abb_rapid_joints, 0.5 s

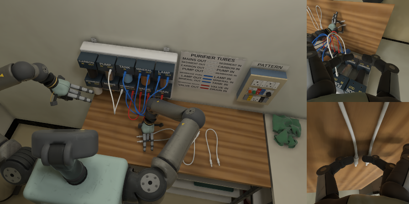R joints 88 27 -121 89 -54 13 -51, 490 -128 11, -19 18 -97, -91 -41 10, 18, tips 0 -19 129, 23 102 129, 0 17 130, -23 103 129. L joints 145 60 -118 126 -65 34 75, 447 197 398, 14 -36 -92, 0 93 -36, 17, tips 0 18 129, 23 -103 129, 0 -17 130, -23 -102 129. Torso joints 775. Base. Camera -131 -267 1329, 56 8 -83, 16 -99 2
T_ROB_R: MoveAbsJ [88.1,27.4,-120.7,88.8,-54.2,13.4,-51.4], vmax, fine, tool0;
T_ROB_R: g_MoveTo 17.9;
T_ROB_R: Set_thumb [0.0,-18.5,128.7];
T_ROB_R: Set_index [23.0,102.5,128.9];
T_ROB_R: Set_middle [0.0,17.1,130.4];
T_ROB_R: Set_ring [-23.0,102.6,128.8];
T_ROB_L: MoveAbsJ [144.8,59.6,-118.2,125.8,-65.5,33.7,75.3], vmax, fine, tool0;
T_ROB_L: g_MoveTo 17.4;
T_ROB_L: Set_thumb [0.0,18.3,128.7];
T_ROB_L: Set_index [23.0,-102.5,129.3];
T_ROB_L: Set_middle [0.0,-16.8,130.3];
T_ROB_L: Set_ring [-23.0,-102.5,129.4];
Set_torso [775.0];
Set_base [0.0,0.0,0.0];

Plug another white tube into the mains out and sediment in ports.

T_ROB_R: MoveAbsJ [87.1,26.9,-121.1,87.7,-53.6,13.0,-51.9], vmax, fine, tool0;
T_ROB_R: g_MoveTo 15.8;
T_ROB_R: Set_thumb [0.0,-16.5,128.6];
T_ROB_R: Set_index [23.0,102.5,128.8];
T_ROB_R: Set_middle [0.0,15.9,130.2];
T_ROB_L: Set_thumb [0.0,18.5,128.8];
T_ROB_L: Set_index [23.0,-102.8,129.2];
T_ROB_L: Set_middle [0.0,-16.6,130.2];
T_ROB_L: Set_ring [-23.0,-102.4,129.4];
